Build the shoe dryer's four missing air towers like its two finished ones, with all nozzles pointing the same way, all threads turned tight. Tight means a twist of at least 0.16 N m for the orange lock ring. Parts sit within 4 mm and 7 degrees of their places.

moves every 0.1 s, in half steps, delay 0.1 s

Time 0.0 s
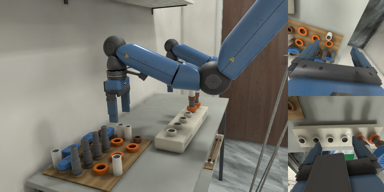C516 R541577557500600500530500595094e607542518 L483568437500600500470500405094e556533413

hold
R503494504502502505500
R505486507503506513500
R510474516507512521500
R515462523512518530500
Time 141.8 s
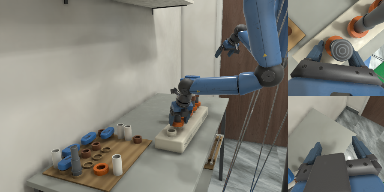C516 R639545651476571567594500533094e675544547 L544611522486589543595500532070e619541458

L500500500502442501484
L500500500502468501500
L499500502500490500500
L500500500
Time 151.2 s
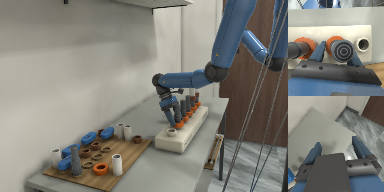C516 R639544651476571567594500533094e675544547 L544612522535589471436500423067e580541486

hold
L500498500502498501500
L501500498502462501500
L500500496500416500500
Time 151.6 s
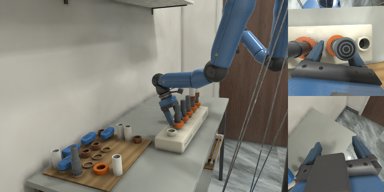C516 R639545651477571567594500533094e675544547 L543612523535589471436499423070e580541487

L500500496500394500500
L500500496500388500500
L501500498500388500500
L501500498500388500500
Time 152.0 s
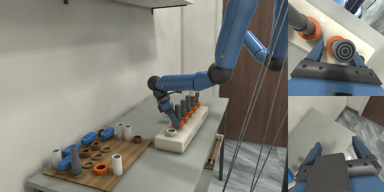C516 R639545651476571567594500533094e675544547 L543612522545589502504500400070e583542479

L504500497500388500500
L504500497500388500500
L503500499500388500500
L503500499500388500500
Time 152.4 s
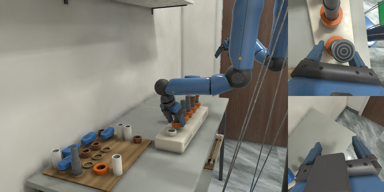C516 R639545651476571567594500533094e675544547 L544612522528589535578500438070e599544469

L503500499500396500500
L502500501499406502500
L502500501499424502483
L502500501502460501500
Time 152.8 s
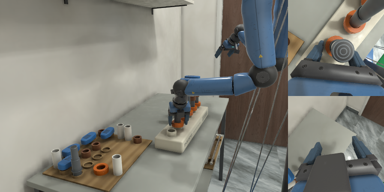C516 R639545651476571567594500533094e675544547 L544612522495589544599500512070e617541460

L500500500
L500500500500498500500
hold
hold
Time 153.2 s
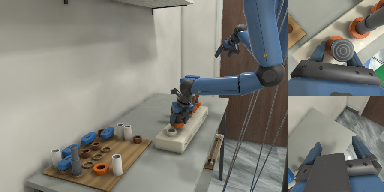C516 R638545651477571567594500533094e675544547 L544612522486589543595501530059e620540457

L502500501501516498493
L500500500499550497504
L500502500498580499500
L499502502501594498500
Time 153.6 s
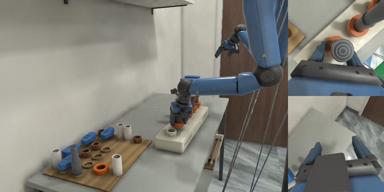C516 R639545651476571567594500533094e675544547 L544612522490589544598501521059e617541460

L499500502501594498500
L501502503501562498500
L501502503500526500500
hold
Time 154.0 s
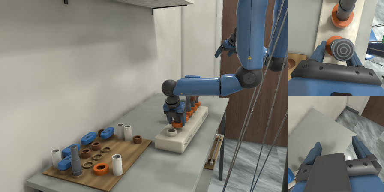C516 R639544651477571567594500533094e675544547 L544612522520589541590499456058e604544467

L500500500499504502504
hold
hold
hold
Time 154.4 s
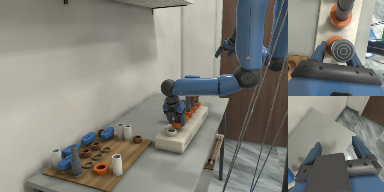C516 R639545651476571567594500533094e675544547 L544612522521589540589499455058e604544467

hold
L500500500502526501500
L499500502502546501512
L499500502500538500500
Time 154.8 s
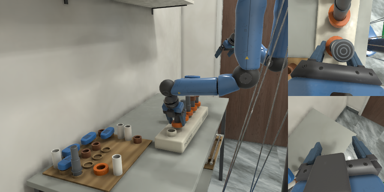C516 R639545651476571567594500533094e675544547 L544612522525589538584500446060e602544468

hold
hold
hold
L501500498
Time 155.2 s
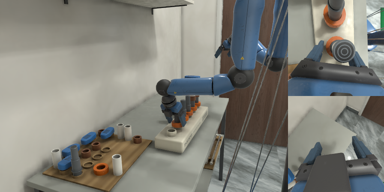C516 R639545651477571567594500533094e675544547 L544612522529589535577500436070e598544470

hold
hold
hold
L498482499
L496462496
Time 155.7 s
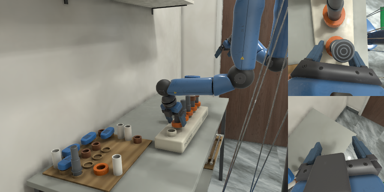C516 R639545651476571567594500533094e675544547 L544612522529589535577500436070e598544470

L488446483
L477436466500498500500
L457438452500492500500
L438448445500488500500
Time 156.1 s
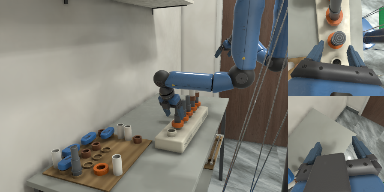C516 R639545651476571567594500533094e675544547 L541601518529589535577500437070e599544469

L421464443500484500500
L411478445500480500472
L408486447500478500500
L408488447498478499500
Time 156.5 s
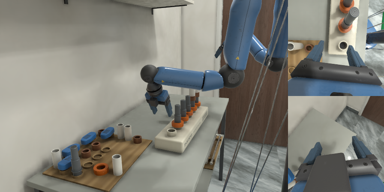C516 R639545651476571567594500533094e675544547 L525592506524589539584500447070e589544471

L409488446498476499500
L412488443499474502500
L412488443499472502500
L410488444497470501500
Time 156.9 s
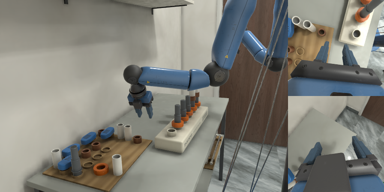C516 R639545651476571567594500533094e675544547 L504590494517589543593500463042e574541470

L409496446497468501500
L410504447497466501500
L418512450499468502500
L430518456499474502500
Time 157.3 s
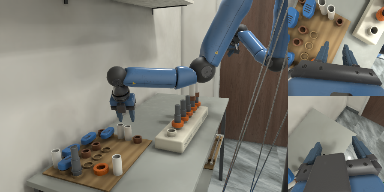C516 R639545651476571567594500533094e675544547 L484589482507589545599499486042e560536465

L451518469499482502500
L470512480499488502500
L487506491
hold
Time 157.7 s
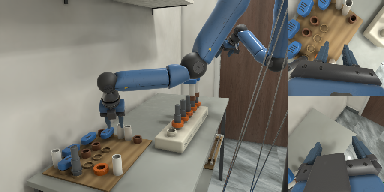C516 R639544651476571567594500533094e675544547 L473593475500589545600500501042e551531462

hold
hold
L500500500500498500500
B499503498
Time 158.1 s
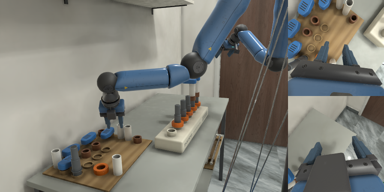C516 R639545651476571567594500533094e675544547 L472593474499589545600500502042e551531462

B497510496
B496519494
B494526492
B492532490
